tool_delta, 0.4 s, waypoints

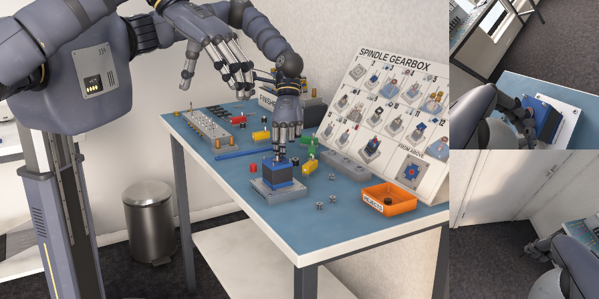R -25 191 730, 0 100 0, 87 0 -49, 96, tips 15 -12 123, 21 106 124, 4 106 125, -13 107 122, -28 104 102. L 120 468 1120, 0 100 1, 19 -1 98, 7, tips 16 -35 124, 23 -58 125, 6 -58 125, -10 -42 56, -22 -42 51. Base. Camera 575, -2 38 92, 100 5 0

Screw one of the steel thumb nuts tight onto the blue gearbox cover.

R499500500 L500499499500499593493t499491497i499505498m500504498r499500500l500500500 B500500500
